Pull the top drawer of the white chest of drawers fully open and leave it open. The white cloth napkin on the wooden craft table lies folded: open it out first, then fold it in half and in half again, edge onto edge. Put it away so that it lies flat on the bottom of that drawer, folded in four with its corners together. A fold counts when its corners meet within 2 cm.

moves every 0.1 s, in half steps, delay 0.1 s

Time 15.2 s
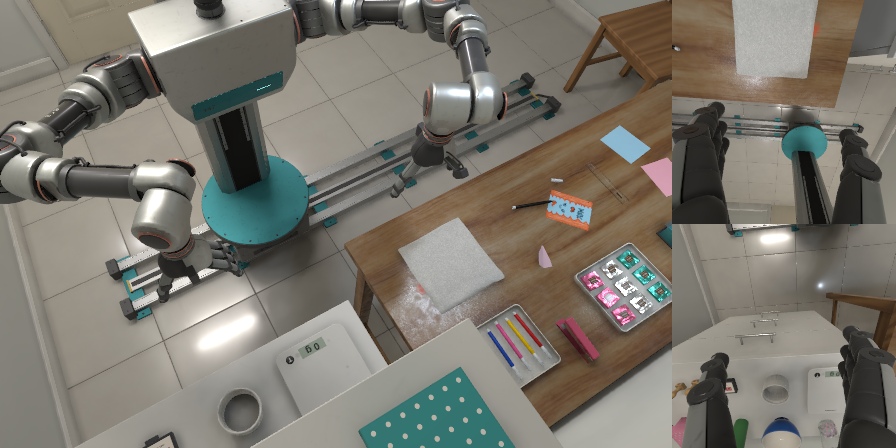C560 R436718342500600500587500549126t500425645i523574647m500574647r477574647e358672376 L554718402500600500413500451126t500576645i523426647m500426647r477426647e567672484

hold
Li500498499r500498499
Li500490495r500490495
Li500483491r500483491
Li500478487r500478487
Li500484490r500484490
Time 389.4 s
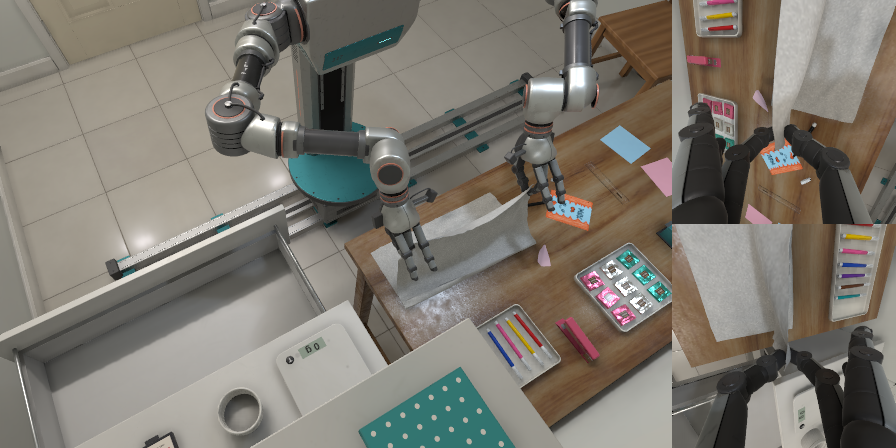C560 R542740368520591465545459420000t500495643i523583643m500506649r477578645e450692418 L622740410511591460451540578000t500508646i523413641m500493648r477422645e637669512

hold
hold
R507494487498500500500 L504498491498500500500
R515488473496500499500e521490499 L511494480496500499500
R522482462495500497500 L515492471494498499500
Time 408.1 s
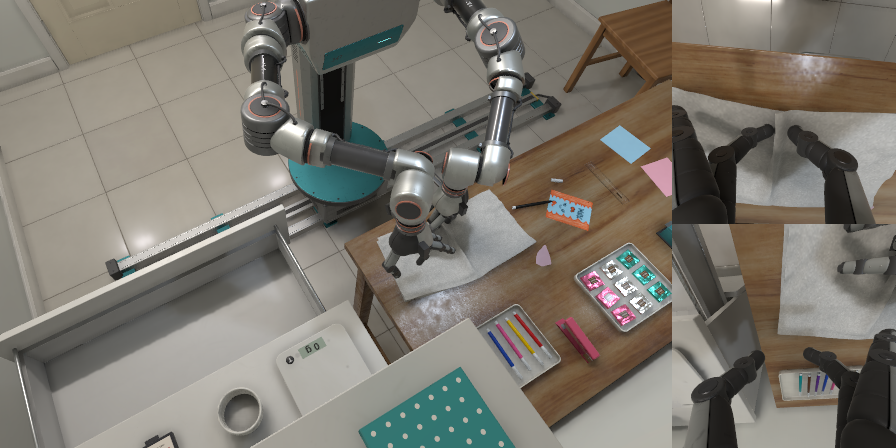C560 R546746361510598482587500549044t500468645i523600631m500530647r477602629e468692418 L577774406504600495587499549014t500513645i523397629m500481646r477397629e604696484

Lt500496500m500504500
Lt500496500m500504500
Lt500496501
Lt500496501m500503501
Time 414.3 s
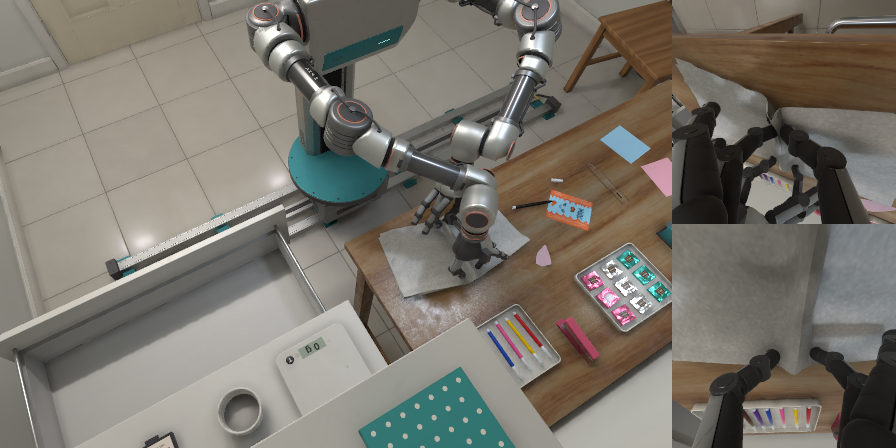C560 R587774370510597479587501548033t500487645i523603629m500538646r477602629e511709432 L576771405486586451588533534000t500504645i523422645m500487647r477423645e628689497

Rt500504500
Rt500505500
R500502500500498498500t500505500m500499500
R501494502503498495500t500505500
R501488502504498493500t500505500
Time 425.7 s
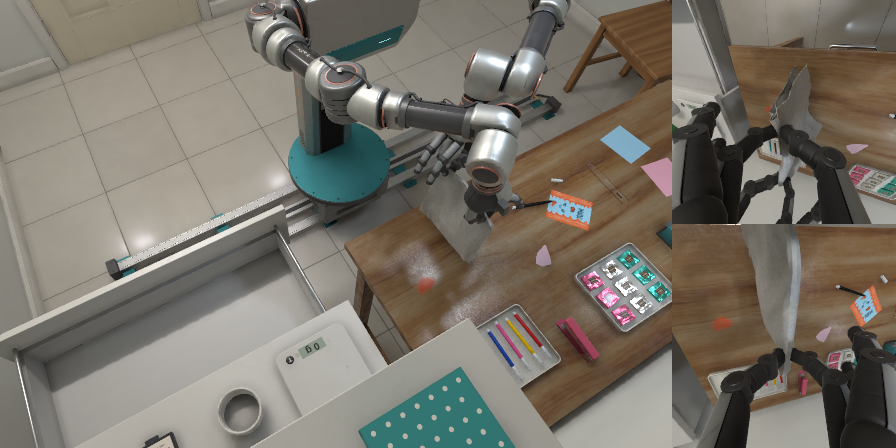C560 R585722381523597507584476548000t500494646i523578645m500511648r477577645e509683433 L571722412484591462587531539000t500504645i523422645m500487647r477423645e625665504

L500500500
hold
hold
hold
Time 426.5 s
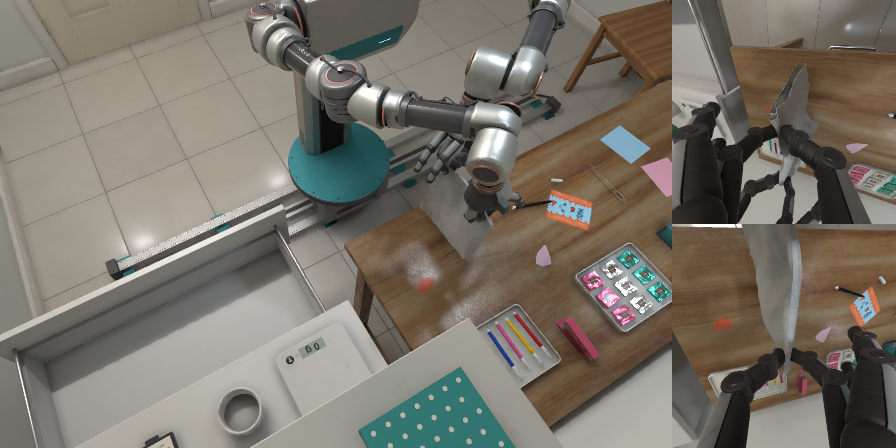C560 R585722381523597507584476548000t500494646i523578645m500511648r477577645e510683433 L571721412484591463587531539000t500504645i523422645m500487647r477423645e625664504

hold
hold
hold
hold
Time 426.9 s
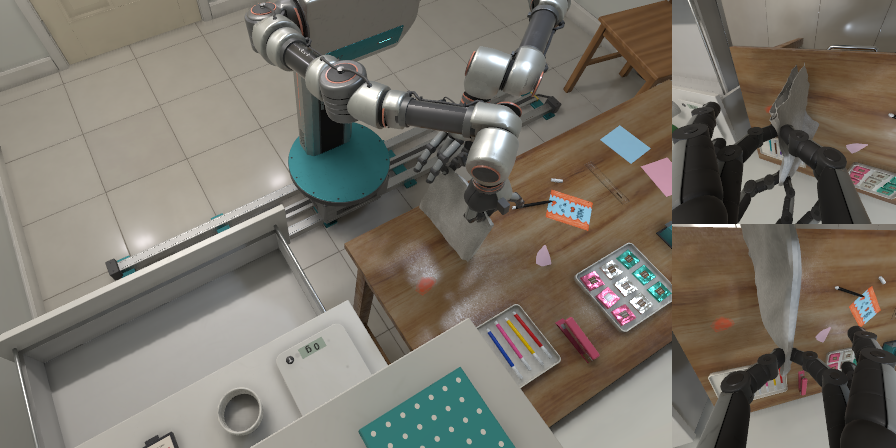C560 R585722381523597507584476548000t500494646i523578645m500511648r477577645e510683433 L571721412484591463587531539000t500504645i523422645m500487647r477423645e625665504

hold
hold
hold
hold
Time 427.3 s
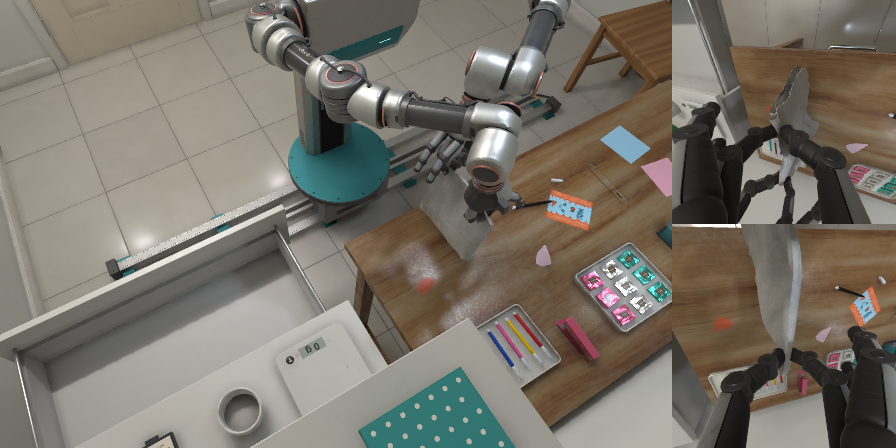C560 R585722381523597507584476548000t500494646i523578645m500511648r477577645e510683433 L571721412484591463587531539000t500504645i523422645m500487647r477423645e625665504

hold
hold
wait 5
R495498505502504500500 L501500506500504498500
R487498511503510503500 L499500512499510494500
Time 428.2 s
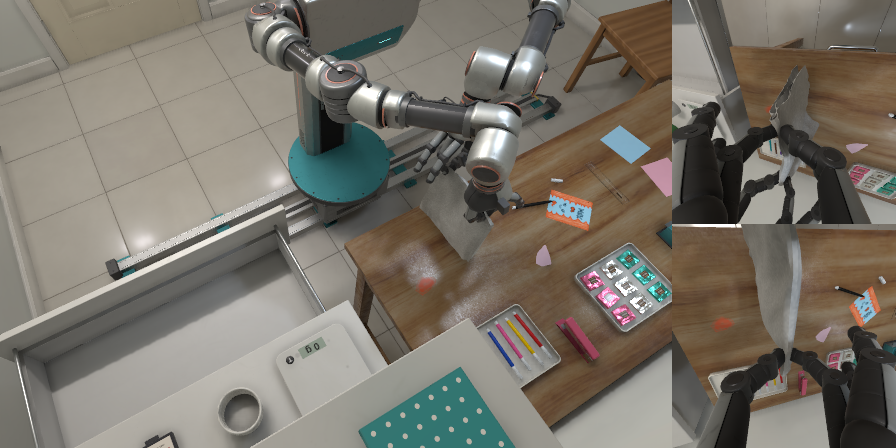C560 R585722381523597507584476548000t500494646i523578645m500511648r477577645e510683433 L571721412484591463587531538000t500504645i523422645m500487647r477423645e625665504

R480498516507518504500e458490479 L497498520499516489500
R474498520509522506500 L498498524499520487500
R471498526509526506500t500522487m500467481 L501498529499524485500
R468498529508528508500t500521489m500469483 L500498533499526485500
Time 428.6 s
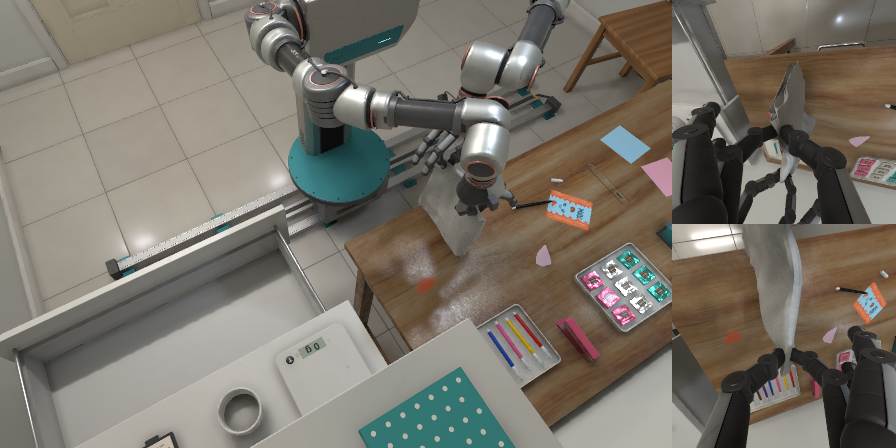C560 R581721384521597509590477537000t500494646i523578645m500511648r477577645e501682429 L571721416486592464593525529000t500504645i523422645m500487647r477423645e626663506

R466498531510530509500t500522487m500467481 L498498533499526485500
R466498531510530509500t500526484m500462476r500501500 L500498533500528484500
R466498529511530507500t500522487i500499500m500467481r500499500 L500498533500528484500
R468498529511530507500r500499500 L500498533498526483500
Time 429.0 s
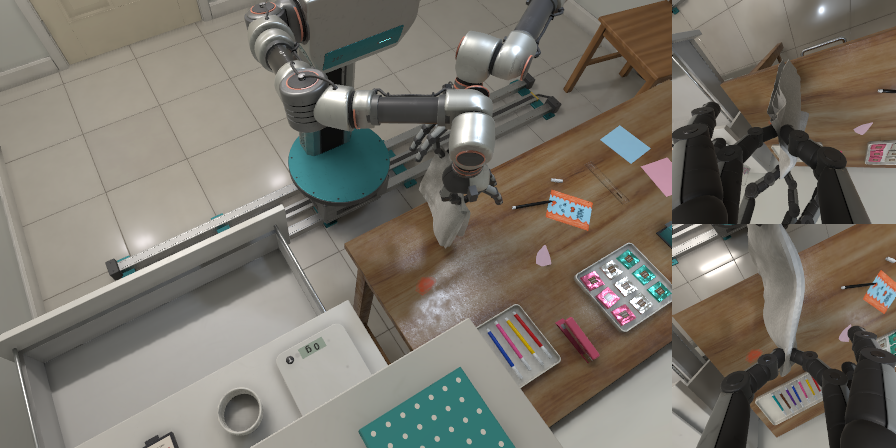C560 R573721391517598511598482511000t500494646i523578645m500511648r477578645e490680425 L571721424490594466599512506000t500504645i523422645m500487646r477423645e628660509

R467498527510530509500r500499500e462486495 L500498535498526483500
R466498529510530509500t500520489m500469483r500501500 L498498534499528485500
R468498531511530507500t500522488m500467481 L501498531501530486500
R468498531511530507500t500520489m500469483 L499498529501530488500
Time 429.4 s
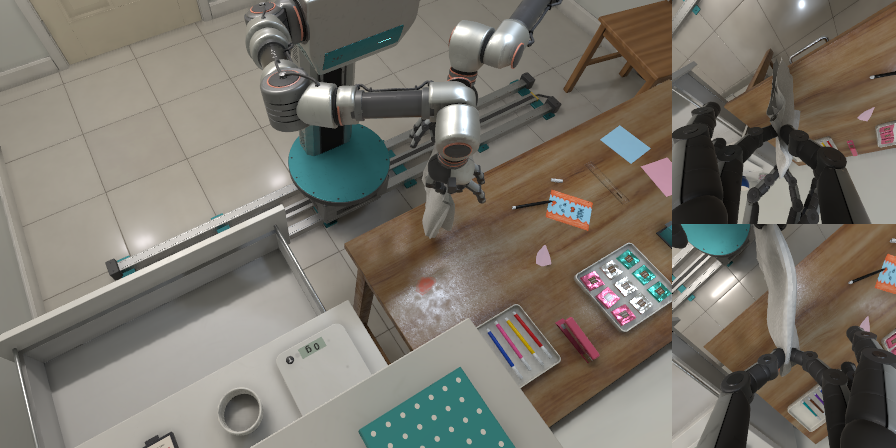C560 R566721398514598514598488487000t500494646i523577645m500511648r477577645e480678423 L571721432495594466599500485000t500504645i523422645m500487646r477423645e629658512

R468498531511530507500 L498498524500530492500
R467498533509530504500t500522488m500467481 L501500523501530494500
R468500537507532504500t500520489m500469483e449488500 L501500521503530497500
R468500539506532501500e446486501 L500500516504532499500
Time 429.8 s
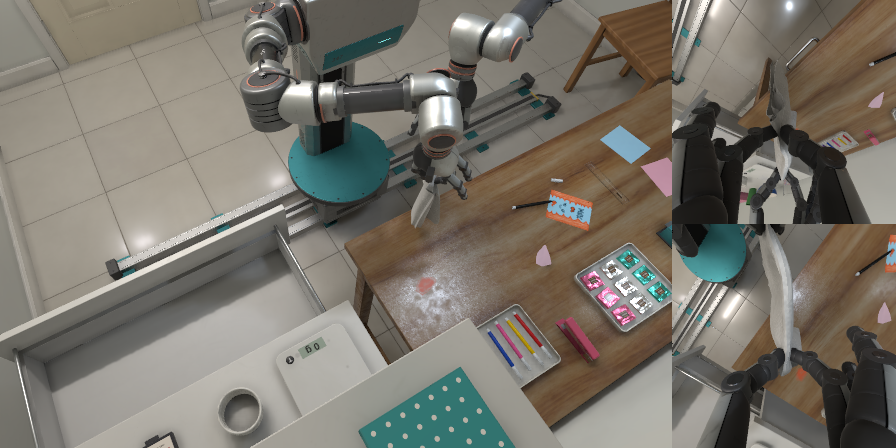C560 R558720405514597517593493464000t500494646i523577645m500511648r477577645e471677421 L570720437493594468593494463000t500504645i523422645m500487646r477423645e632658515

R468498539506532501500e450488502 L501500515504532501500
R470500540506532501500t500524486i500501500m500465479e450492504 L501500515504532501500
R470500540504530501500t500520489m500469483e452492504 L501500515504532499500
R469500542504530501500e451492506 L501500515504530499500
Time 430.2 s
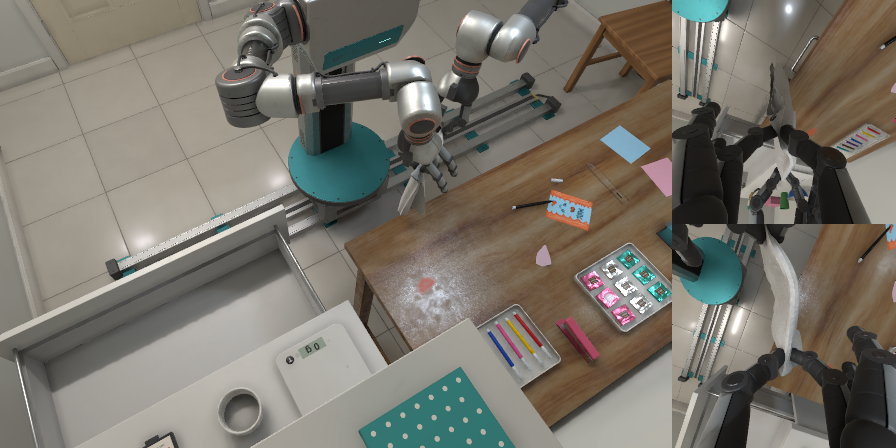C560 R551720414517597517581495442000t500494646i523578645m500511648r477577646e459674422 L570720441486595473581496441000t500504645i523422645m500487646r477423645e637662516

R469500542506532499500e452488509 L501500515504530501500
R470500540506532499500e454492509 L501500515504530501500
R472500536504528501500 L499500512504528501500
R475500533504526501500 L500500510504526501500
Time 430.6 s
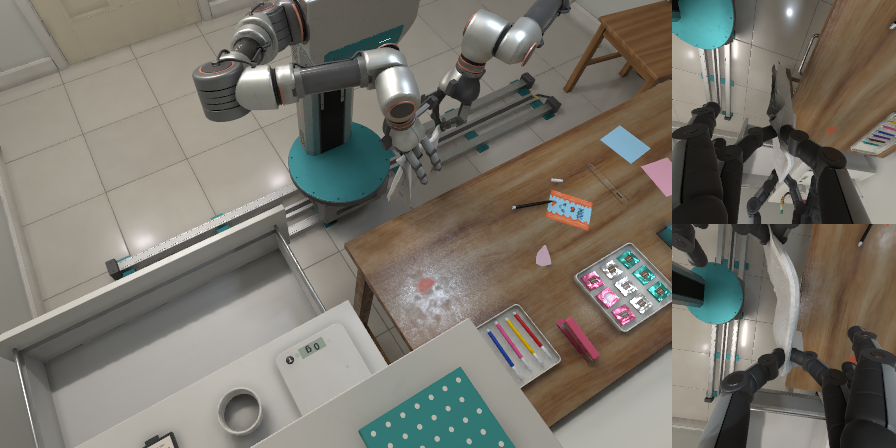C560 R545720423521597515565498424000t500494646i523578645m500511648r477577646e449672424 L570720444480596480565498424000t500504645i523422645m500487647r477423645e639666516

R479498528504522501500 L500500508504522501500
R480498524504518501500 L502500509502518500500
R485500519502516500500 L501500506500514500500
R490500514502512500500 L499500506502512499500
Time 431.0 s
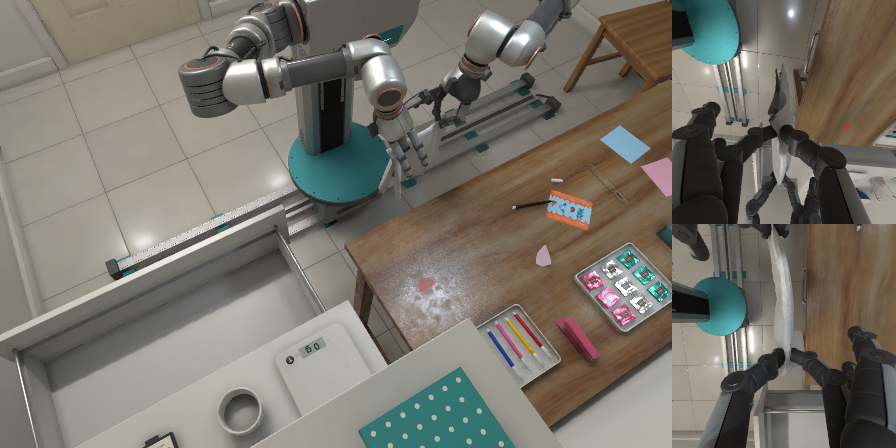C560 R540720429523596514552500415000t500494646i523578645m500511648r477577646e442671425 L570720446477596485552500415000t500504645i523422645m500487647r477423645e640669516

R494500509502506500500
L500500500500502500500
hold
hold
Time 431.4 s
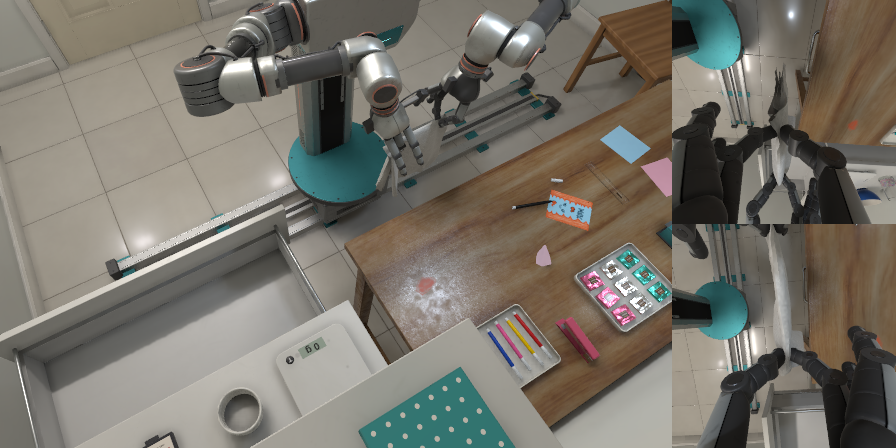C560 R539720430523596513549500413000t500494646i523578645m500511648r477577646e440671426 L570720447476596487549500413000t500504645i523422645m500487647r477423645e640669515

hold
hold
hold
hold
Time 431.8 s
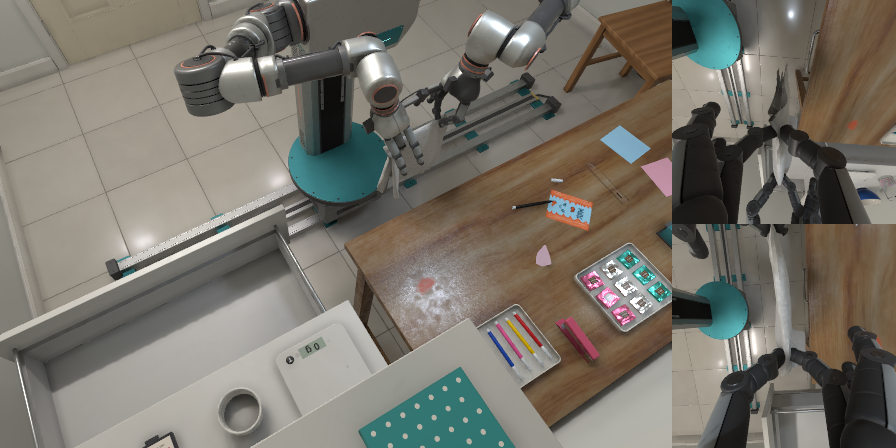C560 R539720430523596513549500413000t500494646i523578645m500511648r477577646e440671426 L570720447476596487549500413000t500504645i523422645m500487647r477423645e640669515

hold
hold
hold
hold
hold
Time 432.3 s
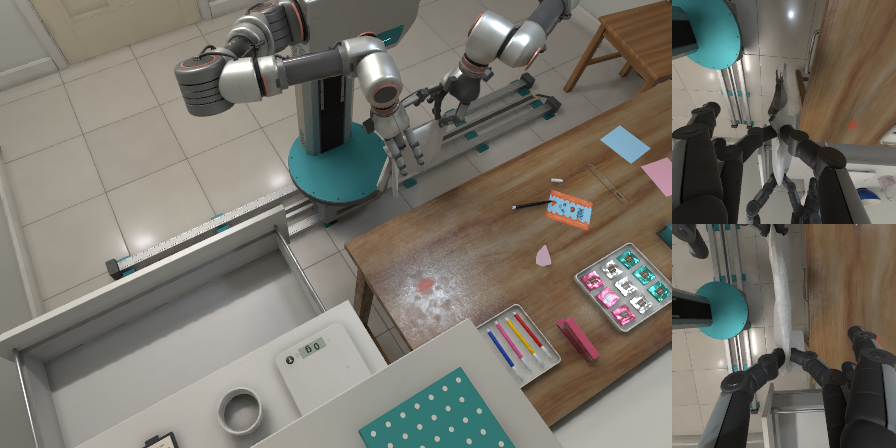C560 R539720430523596513549500413000t500494646i523578645m500511648r477577646e440671426 L570720447476596487549500413000t500504645i523422645m500487647r477423645e640669515

hold
hold
hold
hold
B500498500
